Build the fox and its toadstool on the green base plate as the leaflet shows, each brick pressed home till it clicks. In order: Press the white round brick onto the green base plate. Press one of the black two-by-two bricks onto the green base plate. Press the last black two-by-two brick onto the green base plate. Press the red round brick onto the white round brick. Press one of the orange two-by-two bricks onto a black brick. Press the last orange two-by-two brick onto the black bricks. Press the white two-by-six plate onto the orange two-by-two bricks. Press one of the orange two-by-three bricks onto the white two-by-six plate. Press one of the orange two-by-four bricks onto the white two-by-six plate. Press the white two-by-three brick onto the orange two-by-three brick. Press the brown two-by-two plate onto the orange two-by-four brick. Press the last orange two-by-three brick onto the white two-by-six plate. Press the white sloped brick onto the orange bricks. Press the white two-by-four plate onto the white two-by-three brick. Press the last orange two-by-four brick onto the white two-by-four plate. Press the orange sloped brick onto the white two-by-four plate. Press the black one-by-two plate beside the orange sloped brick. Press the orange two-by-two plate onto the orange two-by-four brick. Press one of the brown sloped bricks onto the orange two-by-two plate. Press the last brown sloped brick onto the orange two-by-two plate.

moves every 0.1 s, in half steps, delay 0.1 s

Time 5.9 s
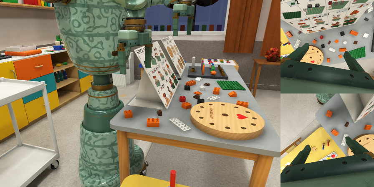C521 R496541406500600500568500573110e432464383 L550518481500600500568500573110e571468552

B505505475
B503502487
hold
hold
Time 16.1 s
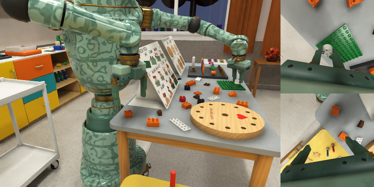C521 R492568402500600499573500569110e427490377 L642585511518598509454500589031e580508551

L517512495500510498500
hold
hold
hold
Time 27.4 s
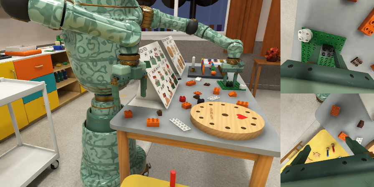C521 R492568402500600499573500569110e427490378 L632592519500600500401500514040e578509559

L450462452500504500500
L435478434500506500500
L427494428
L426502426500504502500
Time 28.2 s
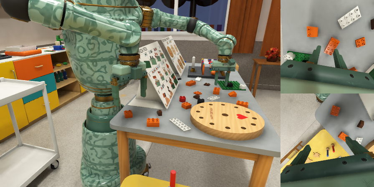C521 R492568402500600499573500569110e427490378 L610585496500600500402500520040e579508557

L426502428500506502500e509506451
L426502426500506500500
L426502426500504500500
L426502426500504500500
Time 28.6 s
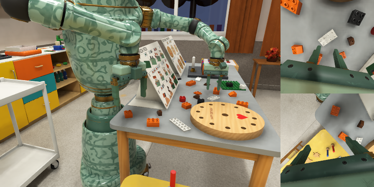C521 R492568402500600499573500569110e427490378 L594585480500600500403500523040e581510546

L427502428498506500500
L436504438
L448508450500504502500
L469510470
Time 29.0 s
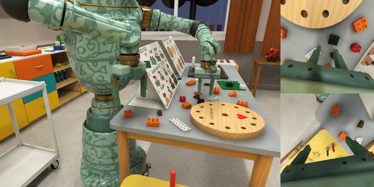C521 R492568402500600499573500569110e427490378 L577586463501600500404501527040e580513532

L486508487
L496504499
hold
hold
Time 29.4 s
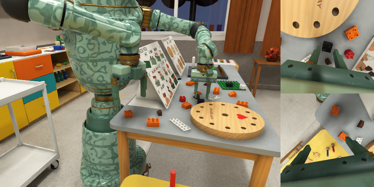C521 R492568402500600499573500569110e427490378 L572588459500600500404499528040e580514528

L500500500
L500502500
L500510500500502498500
L500518500500504498500
L500522500
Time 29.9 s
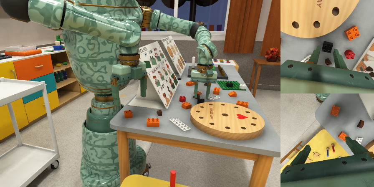C521 R492568402500600499573500569110e427490378 L573589459500600500404500528040e579515528

L500522500
L500516500
L500508500
L498502500498500500500
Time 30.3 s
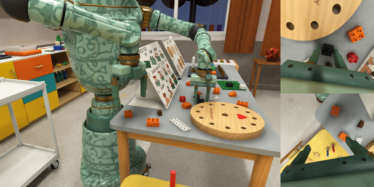C521 R492568402500600499573500569110e427490378 L573594458500600501405500530040e579517527

hold
hold
hold
L500500502500500500460
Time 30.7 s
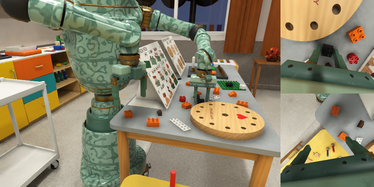C521 R492568402500600499573500569110e427490378 L573594458500600500405500530040e579518527

hold
hold
hold
L500498500
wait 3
L500480502
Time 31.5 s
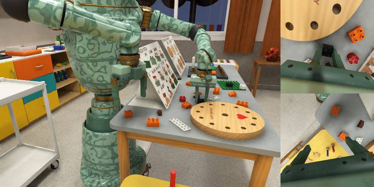C521 R492568402500600499573500569110e427490378 L573594458500600500405500530030e579518527

L505460507
L525452531500498500500
L546458559502496500500
L561472578500494502500
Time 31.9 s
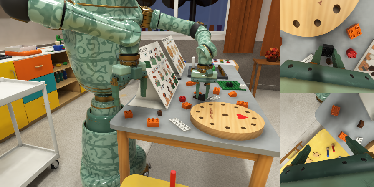C521 R492568402500600500573500569110e427490378 L575588461501600500404501529030e580514531

L568486583
L570492586500496500500
L570494588502494498500
L570494588502494500500
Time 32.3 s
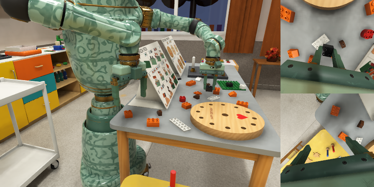C521 R492568402500600500573500569110e427490378 L589584479500600499403500526030e581509548

L570494586500496500500
L570492586500494500500
L570492586
L570494586502496500500
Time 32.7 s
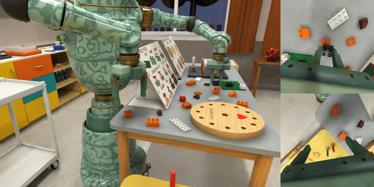C521 R492568402500600499573500569110e427490378 L604582497500600499402500522030e578506561

L570494586500494500500
L570494588500494498500
L570494588500494498500
L570496586
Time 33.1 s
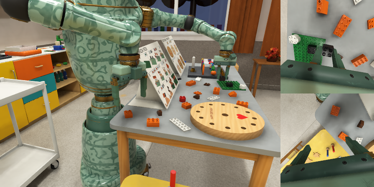C521 R492568402500600499573500569110e427490378 L619581516500600500402500518030e575504569

L567502581500496500500
L552524562
L531542540502496498500
L513538519502498498500
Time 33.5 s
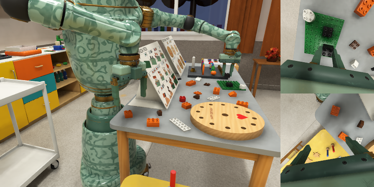C521 R492568402500600499573500569110e427490378 L632582532499600499401499516030e575504569

L503522505
hold
hold
hold
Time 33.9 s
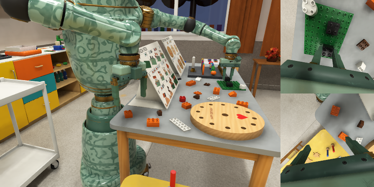C521 R492568402500600499573500569110e427490378 L635588535500600500401500515030e576507567

L500504502
L498508502
L498512500
L498512500
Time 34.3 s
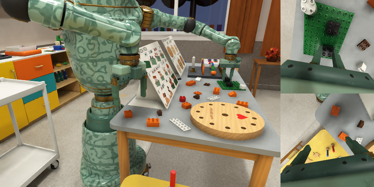C521 R492568402500600499573500569110e427490378 L635590535500600500401500515030e576507567

L500512500
L500510500
L500514500
L498520500
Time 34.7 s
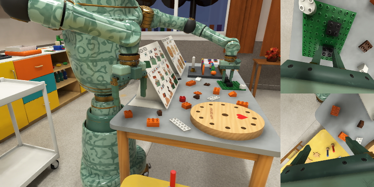C521 R492568402500600499573500569110e427490378 L635592535500600500401500515030e576508566

L498520500500500498500
L498516500500500500500
L498510500
L498504500
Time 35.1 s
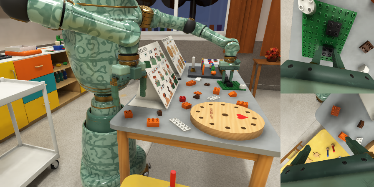C521 R492568402500600499573500569110e427490378 L635593535501600500401501515030e576509566

L498502500
hold
hold
L500502500500500500510
hold
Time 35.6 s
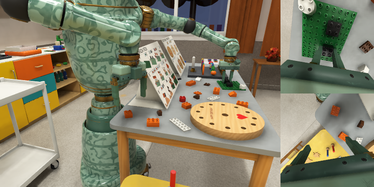C521 R492568402500600499573500569110e427490378 L635593535501600500401501515030e576509566

hold
hold
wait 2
L498480500
L493460495
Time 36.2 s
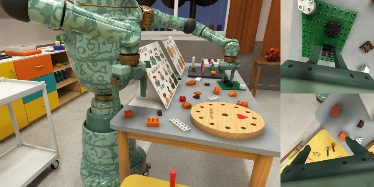C521 R492568402500600499573500569110e427490378 L635593535501600500401501515040e576509566

L466454474498498502500
L436464450496498501507
L418480437494498501500
L411494431493498503500
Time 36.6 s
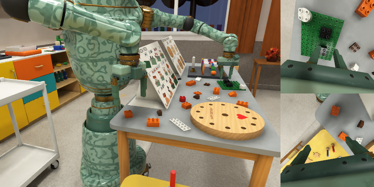C521 R492568402500600499573500569110e427490378 L628585529501600498401501514043e574505572

L409502429493496503500e497492508
L409502427493496503500
L407500427493498503500
L407502427493498503500
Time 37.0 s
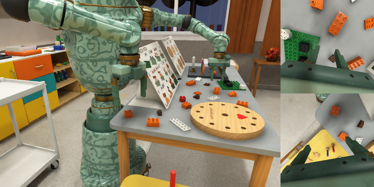C521 R492568402500600499573500569110e427490378 L609584514500600494401501511047e573503574

L409504427492498501500
L409502429492498501500
L409500427493498503500
L411502429493496503500
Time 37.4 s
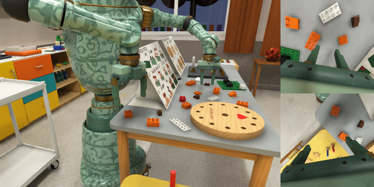C521 R492568402500600499573500569110e427490378 L590585498500599489401501510047e574505570

L411502429494496501500e517518452
L411500429492498501500e516518444
L411500427492498501500
L413502430493498503500
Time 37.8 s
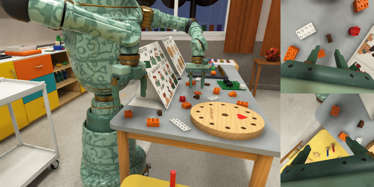C521 R492568402500600499573500569110e427490378 L571585483499599484400501508047e578510560

L423504440494498501500
L438506450496498501500
L461508471
L482510487498500500500
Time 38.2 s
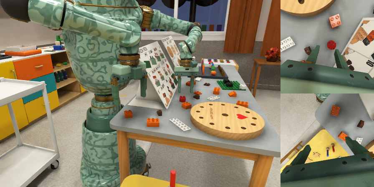C521 R492568402500600499573500569110e427490378 L555587469499598480400500506047e579516546

hold
hold
hold
hold
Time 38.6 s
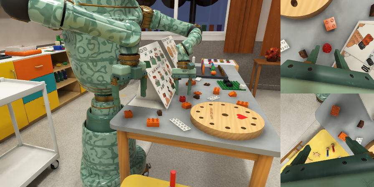C521 R492568402500600499573500569110e427490378 L552588467499598480400500506047e579517544

L500510502
L500520502500498500500
L498524500
L498522500
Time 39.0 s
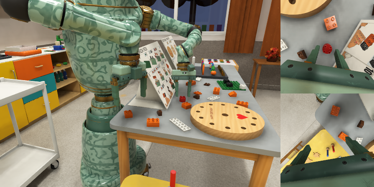C521 R492568402500600499573500569110e427490378 L553591467499598480400500505047e579519544

L500516500
L500510500
hold
hold
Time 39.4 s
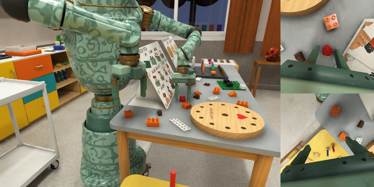C521 R492568402500600499573500569110e427490378 L552594467499598480400500505047e578521543

hold
L500498502500500500460
L500498502500500500460
L500500500500500500464
L500500500
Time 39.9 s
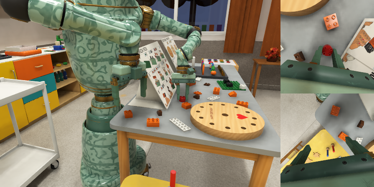C521 R492568402500600499573500569110e427490378 L552594467499598480400500505030e578521543

hold
hold
L500480502
L508462503500496500500
L538454515500482500500
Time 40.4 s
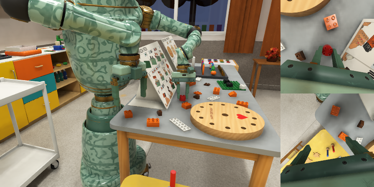C521 R492568402500600499573500569110e427490378 L553591468499598479400500505030e578520544

L568458528500468500500
L590474540500460500500
L600488544500456500500
L602496545500454500500
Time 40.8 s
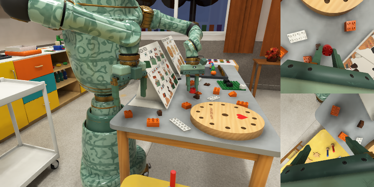C521 R492568402500600499573500569110e427490378 L568584474504598480402500480030e579514553

L604496543500454500500
L604496545500454500500e494480532
L602496545500454498500
L602496545500454498500
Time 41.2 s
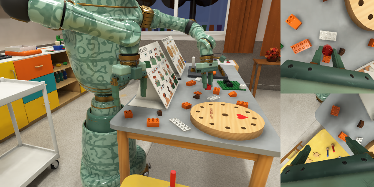C521 R492568402500600499573500569110e427490378 L590584484510598482414499448030e577510562

L602496545500456498500
L602496545500456498500
L603496547500454498500
L601496547500454500500
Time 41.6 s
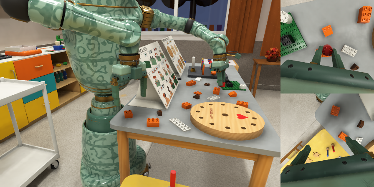C521 R492568402500600499573500569110e427490378 L612583493516598486436499423030e576509565

L602496545500454498500
L602496545502454498500
L598496544502456498500
L587500538500462498500
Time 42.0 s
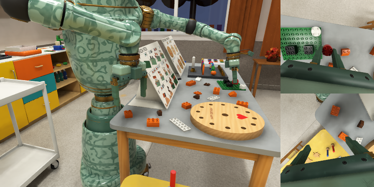C521 R492568402500600499573500569110e427490378 L634582504519598493466499406030e578510561

L570506531500470498500
L542508518500480498500
L517510507
hold
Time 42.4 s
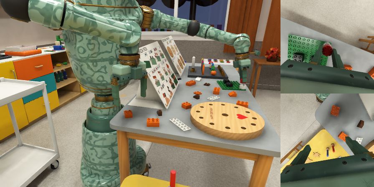C521 R492568402500600499573500569110e427490378 L647584509520598496486499401030e579512553

hold
hold
hold
L498504498
L496506497
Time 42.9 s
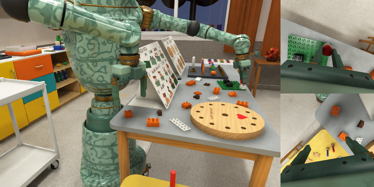C521 R492568402500600499573500569110e427490378 L647584509521598496485499401030e579512553

L496506497
L498504500
L500506500
L500508500
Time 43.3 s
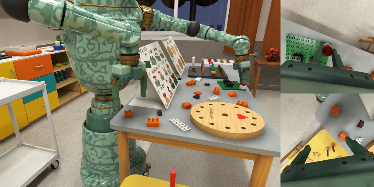C521 R492568402500600499573500569110e427490378 L647586509520598496485499401030e579513552

L500514500
L500520500502500498500
L498520502
L498514502
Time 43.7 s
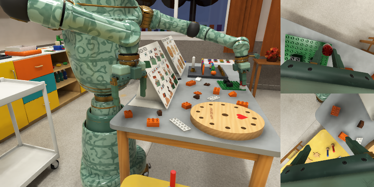C521 R492568402500600499573500569110e427490378 L647587509522598497485500401030e579514551

L498508500
L498502500
L498500500
hold
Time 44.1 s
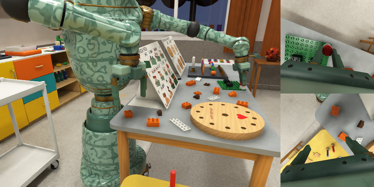C521 R492568402500600499573500569110e427490378 L647587509522598497485500401030e579514552

hold
L498500502500500502511
hold
L500500502
hold
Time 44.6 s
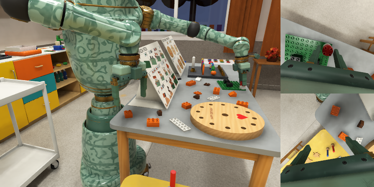C521 R492568402500600499573500569110e427490378 L647588509521598497485500401041e579514552

hold
hold
L500480500
L493462495
L465456478500508502500
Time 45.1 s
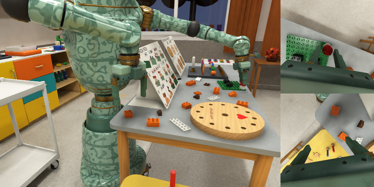C521 R492568402500600499573500569110e427490378 L647585509521598497485500401041e579513552

L434464458501520504507
L416480446501524504500
L409496443501526506500e501490506
L405506440503526509500
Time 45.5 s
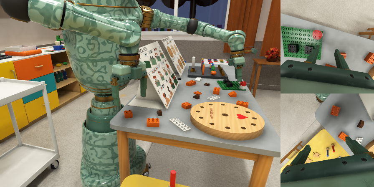C521 R492568402500600499573500569110e427490378 L633579499518598495472500404048e579509557

L405504438503526507500
L405506438503526507500
L403504440503526507500
L405504440503526507500
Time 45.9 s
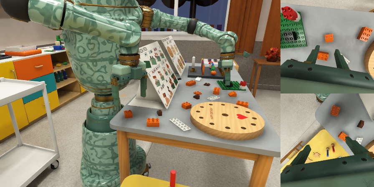C521 R492568402500600499573500569110e427490378 L613580486513599494454501411048e579509555

L405504440501526506500
L407504441503526507500
L407504441503524507500
L407504441503524507500
